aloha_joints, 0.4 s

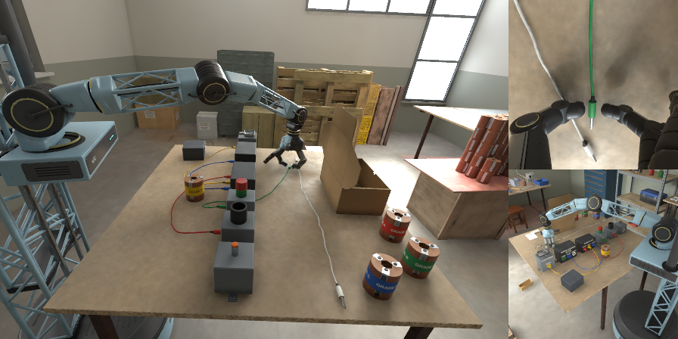R joints -4 78 28 42 -30 65 -116, 958 217 793, 0 0 -100, -77 63 0, 24, tips 0 -25 158, 30 124 157, 0 23 160, -30 125 157. Torso joints 523. Base. Camera 488 -835 1360, 23 86 -46, 97 -24 4
[-0.076, 1.358, 0.484, 0.732, -0.527, 1.137, -2.028, 0.16, 0.000, -0.025, 0.158, 0.030, 0.124, 0.157, 0.000, 0.023, 0.160, -0.030, 0.125, 0.157, 0.523, 0.000, 0.000, 0.000]

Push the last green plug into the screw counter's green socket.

[-0.078, 1.377, 0.480, 0.721, -0.529, 1.125, -2.031, 0.10, 0.000, -0.020, 0.158, 0.030, 0.124, 0.157, 0.000, 0.018, 0.160, -0.030, 0.125, 0.157, 0.523, 0.000, 0.000, 0.000]
